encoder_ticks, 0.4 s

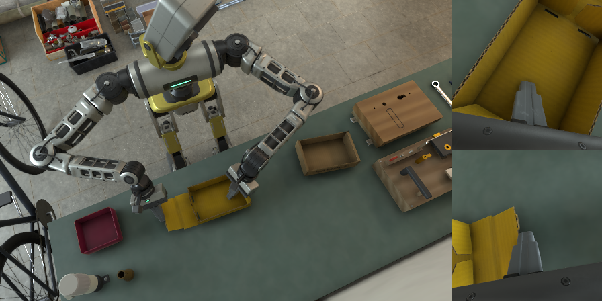R joints 72 63 -79 126 -129 70 70, 468 -211 39, 58 10 -81, 0 -99 -12, 0. L joints 77 39 -84 103 -95 58 -10, 471 43 18, 17 -51 -84, -95 -32 0, 0. Torso joints 358. Base. Camera 740 -30 1081, -38 10 -92, 33 94 -4
2865,2760,1152,3480,578,2844,2841,0,2923,2497,1090,3216,966,2704,1930,0,358,0,0,2048

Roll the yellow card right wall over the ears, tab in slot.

2860,2810,1214,3489,710,2703,2862,24,2917,2491,1083,3209,962,2702,1931,0,357,0,0,2048
